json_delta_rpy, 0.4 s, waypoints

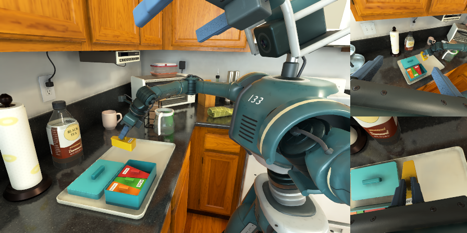R 576 -144 1042, 52 -2 -86, -5 -100 0, 12. L 302 277 1428, 75 -52 -41, -61 -79 -11, 110. Base. Camera 265 574 1398, 12 -94 -33, -99 -13 2

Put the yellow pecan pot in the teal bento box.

{"right": {"position": {"x": -105.3, "y": 94.7, "z": -8.6}, "rotation": {"roll": -0.4, "pitch": -0.2, "yaw": -2.1}, "grip": 0.08}, "left": {"position": {"x": -0.1, "y": 0.2, "z": 0.0}}}
